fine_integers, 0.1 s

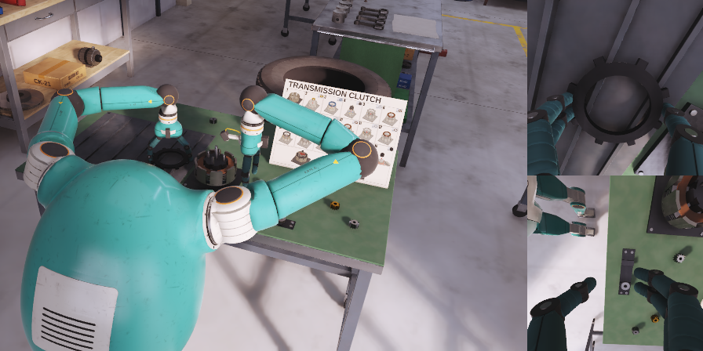R 350 -183 170, 1 0 -100, 99 13 1, 52, tips 0 -35 145, 12 34 146, -12 35 147. L 557 164 15, 0 0 -100, 39 -92 0, 117, tips 0 72 146, 12 -61 146, -12 -61 146. Base. Camera -718 -490 945, 80 20 -57, 29 -95 8
35003,-18261,17018,20631,23604,97,5212,0,-3498,14527,1151,3398,14643,-1152,3450,14694,55657,16393,1531,30774,6306,-74,11656,0,7236,14564,1152,-6116,14615,-1152,-6143,14635,0,0,0

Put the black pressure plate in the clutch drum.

35028,-18256,17019,20632,23604,95,5202,0,-3470,14524,1151,3487,14647,-1151,3460,14726,55686,16339,1377,30708,6282,-65,9719,0,4581,14976,1151,-4127,14818,-1152,-4092,14835,6,10,-1
